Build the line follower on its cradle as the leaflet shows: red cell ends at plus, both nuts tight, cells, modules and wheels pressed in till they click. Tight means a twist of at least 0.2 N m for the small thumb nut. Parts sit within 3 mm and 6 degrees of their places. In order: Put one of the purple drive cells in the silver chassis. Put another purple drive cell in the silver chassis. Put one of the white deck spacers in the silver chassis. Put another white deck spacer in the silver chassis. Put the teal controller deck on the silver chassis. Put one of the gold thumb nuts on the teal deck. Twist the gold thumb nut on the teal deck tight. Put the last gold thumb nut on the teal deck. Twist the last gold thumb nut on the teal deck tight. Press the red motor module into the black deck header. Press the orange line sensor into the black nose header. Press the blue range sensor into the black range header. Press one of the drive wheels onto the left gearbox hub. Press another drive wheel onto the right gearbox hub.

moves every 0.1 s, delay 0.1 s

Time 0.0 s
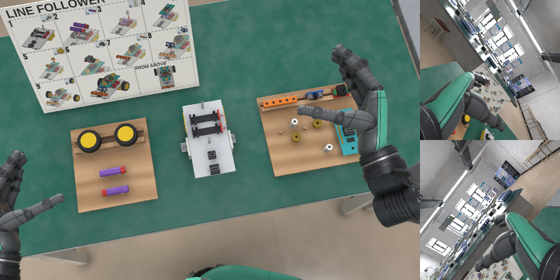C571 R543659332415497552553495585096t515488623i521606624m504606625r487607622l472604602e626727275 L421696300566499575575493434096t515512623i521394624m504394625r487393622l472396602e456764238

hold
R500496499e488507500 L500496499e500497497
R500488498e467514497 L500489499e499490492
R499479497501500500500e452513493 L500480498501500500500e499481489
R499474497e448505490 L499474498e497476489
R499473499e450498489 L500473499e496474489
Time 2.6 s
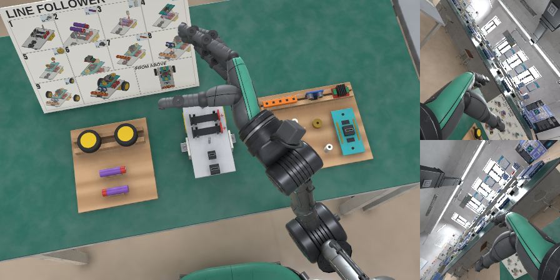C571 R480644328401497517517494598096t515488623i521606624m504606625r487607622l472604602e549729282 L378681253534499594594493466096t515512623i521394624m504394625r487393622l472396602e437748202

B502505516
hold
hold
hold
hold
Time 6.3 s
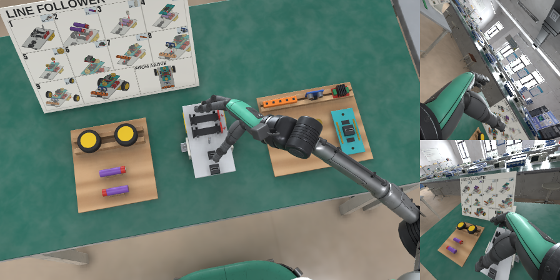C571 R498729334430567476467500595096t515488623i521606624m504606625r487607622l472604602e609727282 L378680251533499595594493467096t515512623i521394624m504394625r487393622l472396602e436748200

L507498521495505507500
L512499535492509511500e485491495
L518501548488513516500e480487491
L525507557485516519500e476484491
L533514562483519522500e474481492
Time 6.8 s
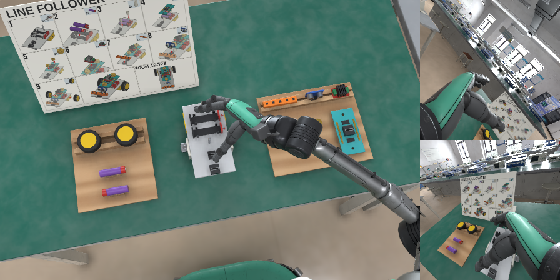C571 R498729334430567476467500595096t515488623i521606624m504606625r487607622l472604602e609727282 L384681267545519587589504454096t515512623i521394624m504394625r487393622l472396602e428743197

L540526564482521523500e473478492
L546536561481523524500e473476493
L549548554481525524500e474475494
L550556543481525523500e475475496
L548561531482524521500e478476497
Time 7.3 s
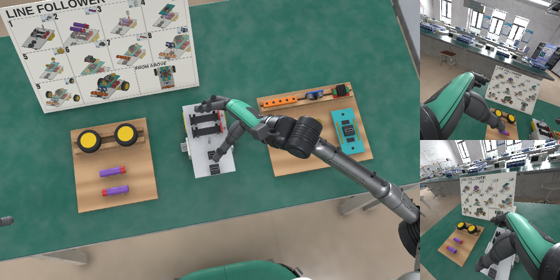C571 R498729334430567476467500595096t515488623i521606624m504606625r487607622l472604602e609727282 L408703297557567548555513417096t515512623i521394624m504394625r487393622l472396602e415731194

R500499499 L543561520484522519500e481477498
L536555510486520515500e485479499
L528548503489517512500e489483500
R500500500 L520536498492512508500e492487500
L512522498495507505500e495493500
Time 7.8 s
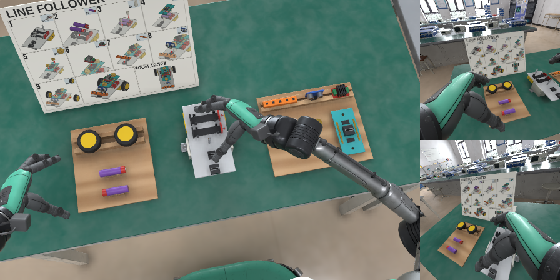C571 R498729334430567476467500595096t515488623i521606624m504606625r487607622l472604602e609727282 L423728301548587514524503403096t515512623i521394624m504394625r487393622l472396602e408721193

L505509498
hold
L500500500500500500500
hold
hold
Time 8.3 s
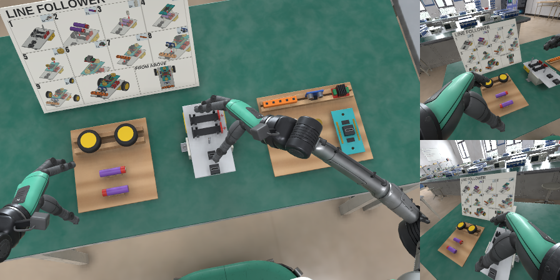C571 R497729334430567476467500595096t515488623i521606624m504606625r487607622l472604602e609727282 L425732301546588510520500402096t515512623i521394624m504394625r487393622l472396602e407721193

hold
Li498500500m500512501r500507501l500501500
Li496500500m500543488r500533498l502518507
Li495500500m501558464r502561474l505549500
Lm502542455r502553453l507562474
Li498500500m502518467r504528453l505542452
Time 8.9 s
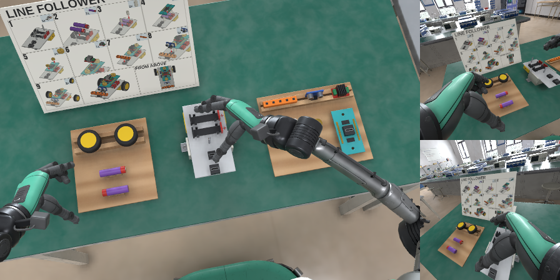C571 R497729334430567476467500595096t515488623i521606624m504606625r487607622l472604602e609727282 L425732301546588510520500402073t515512623i516396624m505453592r489455595l476448600e407721193

Lm501504487r502506474l503514463
Lm500502493r500501492l500498484
Lm500500495r500499495l500498494
Rm500499500 Lm500500497
Ri498500500m500488501r500494501l500499501
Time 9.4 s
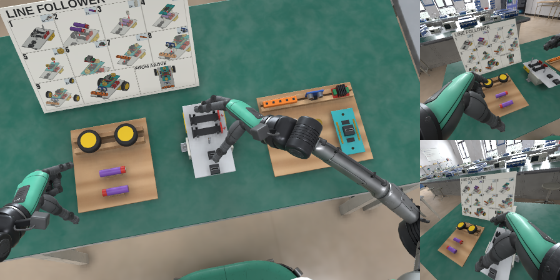C571 R497729334430567476467500595096t515488623i521606624m504606625r487607622l472604602e609727282 L425732301546588510520500402072t515512623i515394624m506457575r490460568l478461561e407721193

Ri496500500m500457488r500467498l502482507 Lr500500499
Ri495500500m501443464r502439474l505451500
Rm502458455r502447453l507438474
Ri498500500m502482467r504472453l505458452
Rm501496487r502494475l503486463
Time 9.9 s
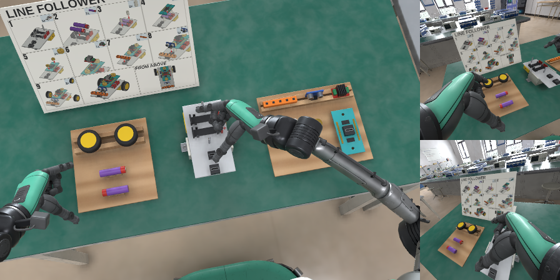C571 R497729334430567476467500595072t515488623i516604624m505546585r490542585l478542590e609727282 L425732301546588510520500402072t515512623i515394624m506457575r490460566l478460559e407721193

Rm500498493r500499493l500502483
Rm500500495r500500495l501502494
R503504501t500505501i500495501m500500497 L502505503t500495501i500504501
R508513503t500510502i500490502l500500498 L506516509t500490502i500510502
R515526506t500512501i500489501 L510530517t500488501i500512501
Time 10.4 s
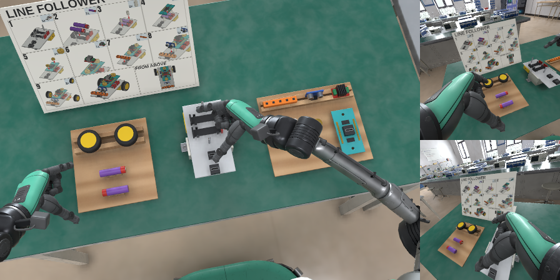C571 R498730334430567476467500595067t515491624i515602625m506544574r490540567l479539560e610727281 L426733302546588510520500402067t515509624i515398625m506457574r490460566l478461559e407721194

R522538509500499500500t500513500i500487500 L514543524t500487500i500513500
R524545510t500510500i500489500 L516550528t500490500i500511500
R522547509t500511500i500488500 L516553529t500489500i500512500
R515542506t500512500i500488500 L513546525t500488500i500512500
R508532503t500510500i500488500 L510534518t500489500i500512500
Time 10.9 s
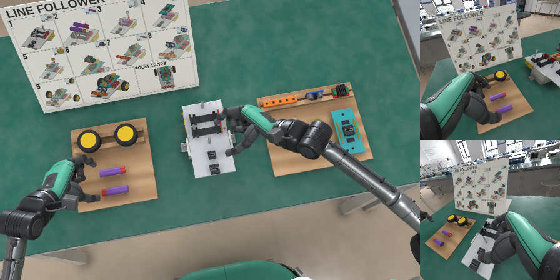C571 R508750339430567475466500594038t515510625i515582626m506544574r490540567l478539559e616729273 L433756314546588509520499402038t515490625i515418626m506457575r490460566l478461559e408725203

R503519501500500499500t500509500i500488500 L507521510t500491500i500505500
R501510499t500509500i500488500 L504511505t500493500i500505500
Rt500509500i500488500 L501505502t500493498i500510498m500500499r500500499
R501507498t500511499i499493499 Lt500500499i500502500m500499500r499500500
Rt500510500i500494500 Lt500494499i500505499m500499500r499500500
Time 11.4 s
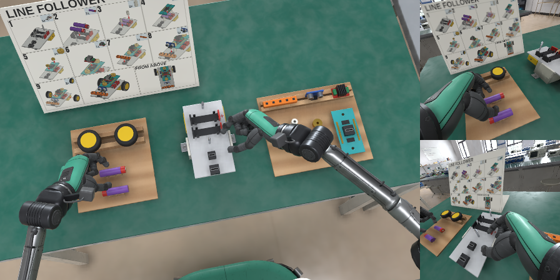C571 R510758339430567475466500594014t515525625i516564626m506544574r490540567l478539559e616731272 L435765318546588509520500402017t515477624i516432625m506457574r490460566l478461559e410728206

Rt500508498i501489497m500500499r500501498 Lt500501501i500497501m500500501r500500501
Rt500499500i500498500m500500499r500501499
Rt499500500i500499500m501500500
Rt501514496i502488496m500500499r500500499l501500499
R500500500t500501500i499502500m500500501r500500501l501500500
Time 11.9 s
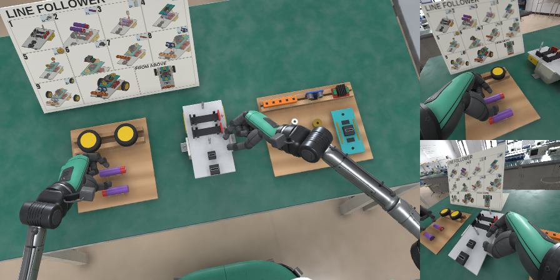C571 R510758339430567475466500594000t515535623i517555624m507544574r490541565l479539559e616731272 L435764318546588510520500402019t515477624i516429626m506457575r490460566l478461559e410728206

R499504499t500498501r500500501
R499509498500501500500m500500501l500500501
R499511498
R500508499
R500507500
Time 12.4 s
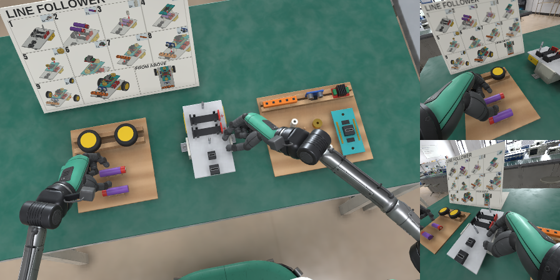C571 R509760339430567476467500594003t516533624i516560625m506544575r490540566l479539560e615731271 L435764318546588510520500402019t515477624i516429626m506457575r490460566l478461559e410728206

R500508499i500501501
R500507499t498500500
Rt496500500
Ri499503501
hold
Rt495500500i498504501
hold
Rt494500500
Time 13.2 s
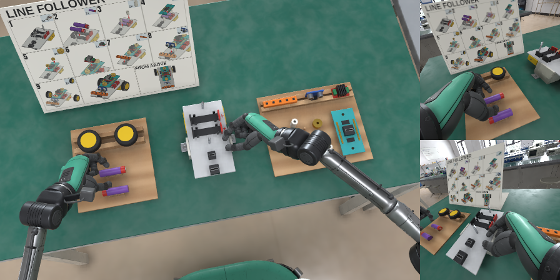C571 R509760339429567476468499595002t517534625i516559625m506544575r490541566l479539560e615732271 L435764318546588510520500402019t515477624i516429626m506457575r490460566l478461559e410728206

Ri498505501 L500503504
L500509509
Rt494499500 L499515512
R500507499 L499518509
Rt493499499i498505501 L499518505
L499515503
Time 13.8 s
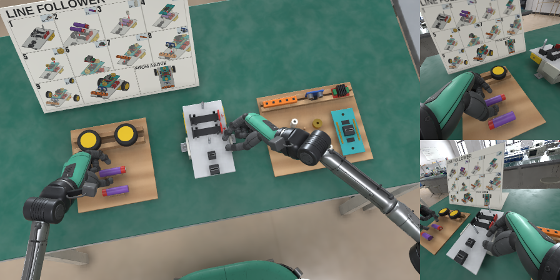C571 R509760339429567476467499595002t517534625i516559625m506544575r490541566l479539560e615732271 L435771322546588509520500402019t515477624i516429626m506457575r490460566l478461559e412731209

R500506499i498506501 L500511501
Rt493499500
hold
hold
Rt492498500 L500500501
hold
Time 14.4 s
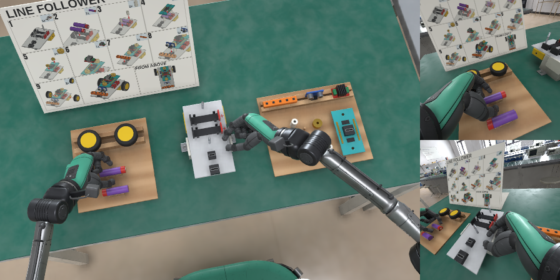C571 R509760339430567476467500595003t516534624i515561625m506544575r490541566l479539560e615732271 L435774322546588510520500402019t515477624i516429626m506457575r490460566l478461559e413732209

Rt492497500
Ri498505501
L499500502
Rt492497500
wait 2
Rt492496500 Lt500494500i500505500
hold
Lt500495500i500506500
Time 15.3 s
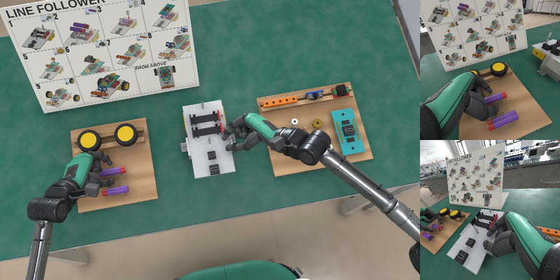C571 R509760339430567476467499595003t515534624i515561626m506544575r490541566l479539560e615732271 L435774322546588510520500402013t515473624i516433626m506457575r490460566l478461559e413732209

Ri499504501 Lt500495500i500506500
Li500506500
Rt492496501 Lt500496500i500506500
Ri499503500 Lt500495500
Lt500496499i501505498m500500499r500500499
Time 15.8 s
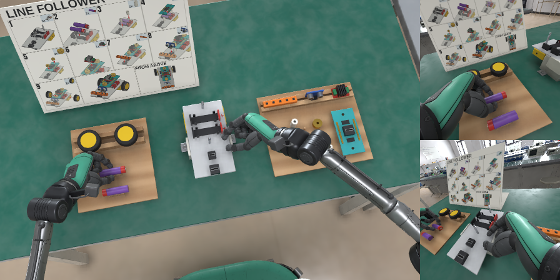C571 R509760339430567476467499595004t515533624i515562626m506544575r490541566l479539560e615732271 L435774322546588510520500402006t515469625i516439626m506457575r490460566l478461559e413732209

Ri499502500 Lt500492497i501509496m500500497r500500497l501500498
Ri499501500 Lt501489496i502513495
Ri499500500 L501494501i502511496m500500497r500500497l501500497
L502481502m500500497r500500497
Rt491496499i499499500 L510470507m500500497r500500497l501500498
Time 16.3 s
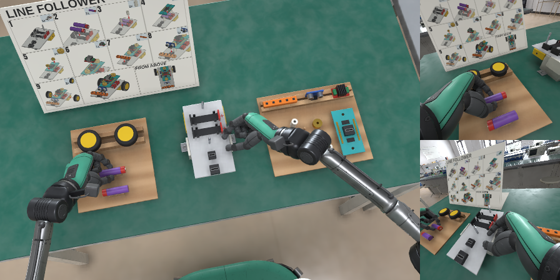C571 R509760339430567476467500595005t516533625i515562626m506544575r490541566l479539560e615732272 L435771322546588510520500402005t515468624i516440625m506456571r490460562l479460556e412731209

L527466516i501510497m500500497r500500497l500500498
Rt491497499 L543468524
Ri499499500 L552471530m500500497r500499497l500500498
Rt497501500i500496499 L555475531
Rt500508498i502491497m500500497r500500498l500500498 L557478532500500501500m500500497r500499498l500499498
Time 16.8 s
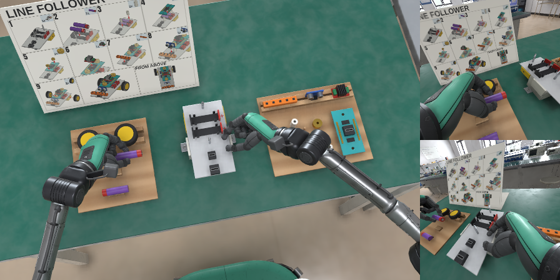C571 R509760339430567476468500595005t515532624i515561626m506544575r490541566l479539560e615732271 L455756334546588509520500402005t515468624i516440625m506456566r490459558l479460553e417735226

Rt500513496i502486495r500500497 L557481532
Rt499511497i501491497m500500497r500500497l501500497 L558485533m500500497r500499498
Rt498505498m500500497r500500497 L557489532
R500505500t498503499i500499500m500500497r500500497l501501498 L555491530m500499498r499499499l500499499
Rt498501500i500501501m500500497r500500497l500500498 L544496524
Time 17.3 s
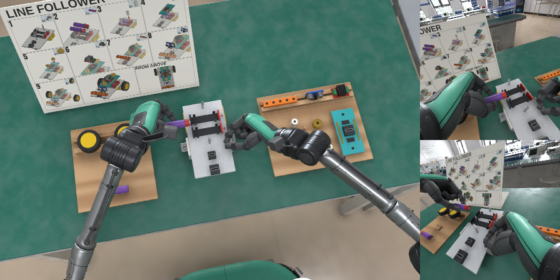C571 R509761339430567476467500595000t518539622i517551622m507544570r490540562l479540556e615732271 L484748350545589509520500402005t515468624i516440625m507456563r490458556l478459552e433737249

R500506499t497500500i499503501m500500497r500500497l500500498 L527506515
Rt497499501i499505502m500500497l500500498 L512513507
Rt497498501i499506502r499501499l500501499 L504511503
Rt497497501i499506502m500500501r499501500
Ri499507502m500500503r500501502l500500502
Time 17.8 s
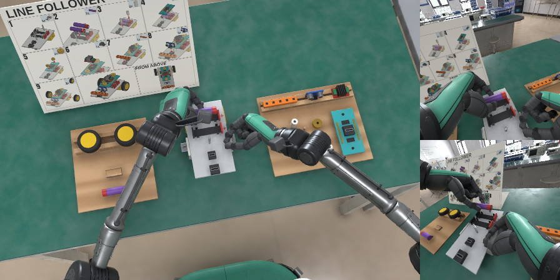C571 R509761339430567476467499595000t519539623i517552623m507544566r490541559l479540554e615732271 L492751354545589509520500402005t515468624i516440625m507455562r490458556l478458551e439737253

Rt497496501m500500503
Rm500500503r500500503l500499502
Rl501499502
Rt496496501m500500502r500499502
Ri498507502
Rm500500501r500500501l500500501
Rt496495501m500500501
Rr500500501 L500501501
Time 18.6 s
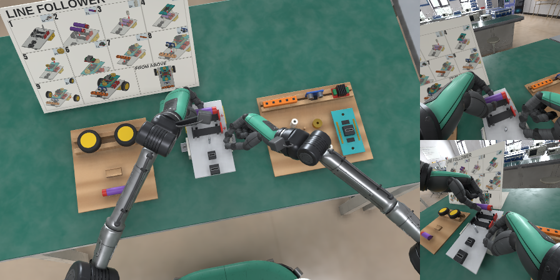C571 R509761339430567476467499595000t518539623i517553623m507544572r490541564l479539558e615732271 L492752354545589509520500402005t515468624i516440625m507455562r490458556l478458551e439737253

L500503501
Rt497497501i499505502 L500505501500500498500
Rt497498501i499504502m500500499r500500499l500500499 L500506500501499497500
Rr500500498 L500506500
Ri499505502m500500498 L500506500500500499500
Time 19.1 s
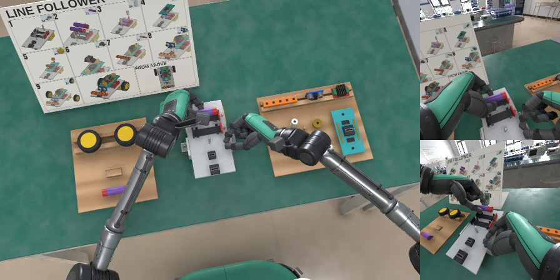C571 R509761339430567476467499595000t518539623i517552623m507544571r490540563l478539557e615732271 L492754354547587511521500402005t515468624i516440625m507455562r490458556l478458551e439739252

Rt497497501i499506502 L500506501
L500507501
Rm500500501 L500507501
Rt497496501i499507502r500500501 L500507501
Rl501500501 L500506501
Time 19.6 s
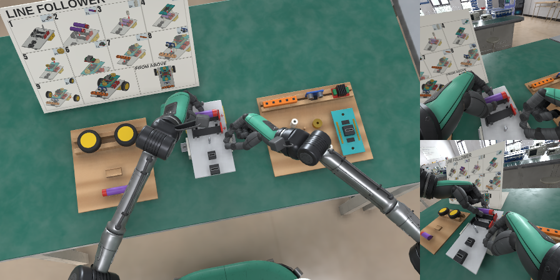C571 R509761339430567476467499595000t519539623i517552623m507544571r490540563l478539557e615732271 L492757355548587510521500402005t515468624i516440625m507455562r490458556l478458551e440739251

Rm500500501 L500505501
Rr500500501 L500504500
hold
hold
Rm500500501 L499500501
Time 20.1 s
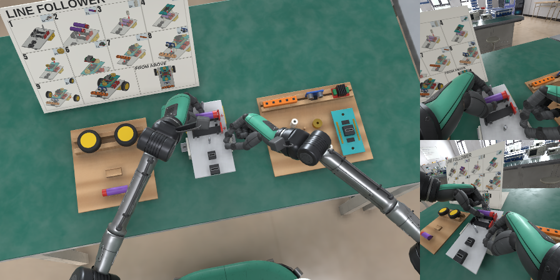C571 R509761339430567476467499595000t519539623i517553623m507544572r490540564l479539558e615732271 L492759354548587510521500402005t515468624i516440625m507455562r490458556l478458551e440740250

hold
hold
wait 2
L499500501
hold
hold
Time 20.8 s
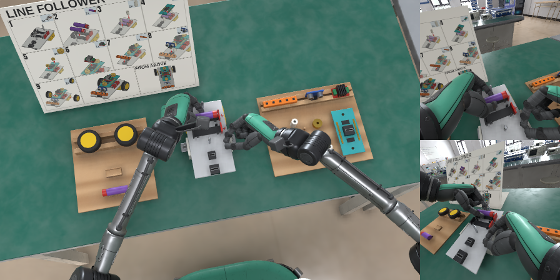C571 R509761339430567476467499595000t519539623i517553623m507544573r490540564l479539558e615732271 L492759355548587510521500402005t515468624i516440625m507455562r490458556l478458551e440740251

L499502501t502481494i503517494m500500501
L499504500t503471487i505528487m500500502r500499501l501500501
L499507500t504467484i506531484m500500501r500499500l501500500
L500508501t504466484i506532483
L500510501m500500499l500500499
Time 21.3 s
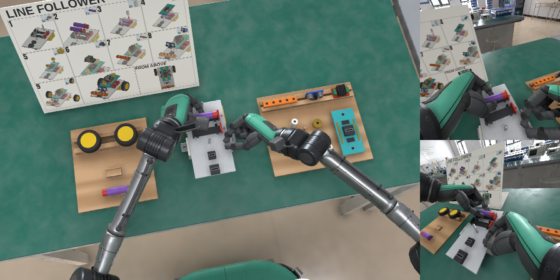C571 R509761339430567476467499595000t519538623i517553623m507544573r490540564l479539558e615732271 L492760354548587510521500402004t516467624i516441625m507455564r490457556l478458551e440740250

L499511501
L499510501i506532484
R499507500 L499510501
L500512501
L500513501
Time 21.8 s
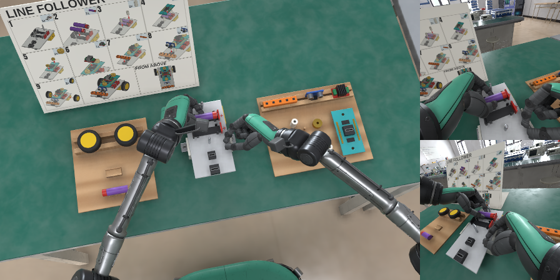C571 R509761339430567476467499595000t519538623i517554623m507544573r490540564l479539558e615732271 L492761355548587511521501402004t517467624i516441625m507455563r490457556l478458551e440740250

L500514501
hold
hold
L500509501t501481493i503519492
R499508500 L500506501t500498500i500502500
L500504501t500501500i500499500
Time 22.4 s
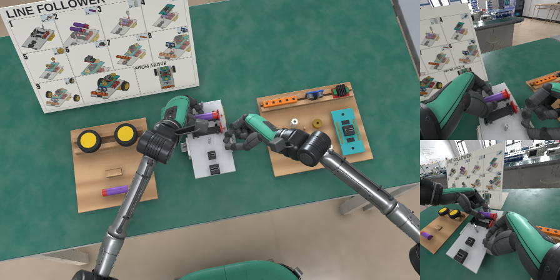C571 R509761339430567476467499595000t519538623i517553623m507544573r490540564l479539558e615732271 L492761355548587511521501402005t517468624i517441625m507455563r490457556l478458551e440740250

L500499500t500501500
L500485500t500501499i500498499
R500506499 L499472500501502500500t500502500
L494471496501511503500
L488480492502522506500t499501500i499498500m500501505r500502503l500501504
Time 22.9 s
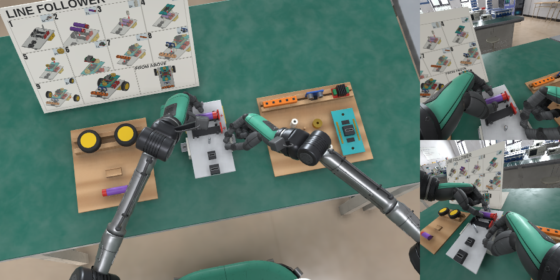C571 R509761339430567476467499594000t519538623i517553623m507544573r490540564l479539558e615732271 L491754354548587510519501402009t517470624i516438625m507455563r490457556l478458551e438738252

L483491488502530507500m500501506r500503504l500501503
L481498487503533507500t499500500m500501507r500502506l501502506
L480501486503534507500m500500503l501501503
L481502486503534507500i499500501m500500502l500500503
L481502486503534508500t499500500m500500502r500500502l500500502
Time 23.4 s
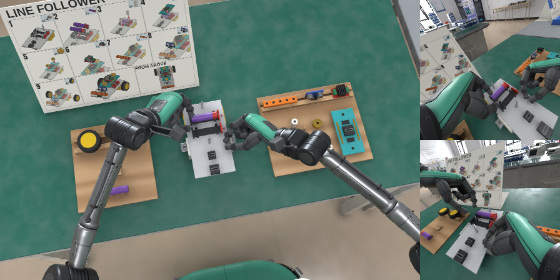C571 R509761339430567476467499595000t519538623i517553623m507544573r490540564l479539558e615732271 L483751347536593492466505406010t516471624i516436625m507457570r490460563l478460557e428731253

L482502486503534508500r500500502
L482503485502534507500m500500502r500500502
L482504485502534506500m499500502r500500502l501500501
L482504485503534506500m499500502
L482504485503534506500
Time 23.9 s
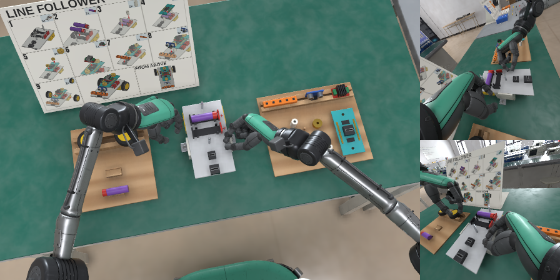C571 R509761339430567476467499595000t519538623i517553623m507544573r490540564l479539558e615732271 L472752338514597481416502446010t515471624i515436626m506457573r490460566l479461559e425724257

L482505484502534506500
L482505484502534505500
L482506484502534504500
L482506484502535504500
L481507484502535504500
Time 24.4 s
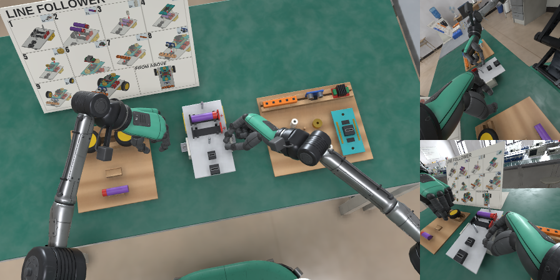C571 R509761339430567476467499595000t519538623i517553623m507544573r490540564l479539558e615732271 L462755329495599484400495503010t515471624i515436626m506457574r490460566l479461559e426720261

L481507484501534503500e494485505
L481509483500534503500e488479504
L480509483500534502500e486476503
L480510482500535501500e486478501
L480509483500535501500e487477500
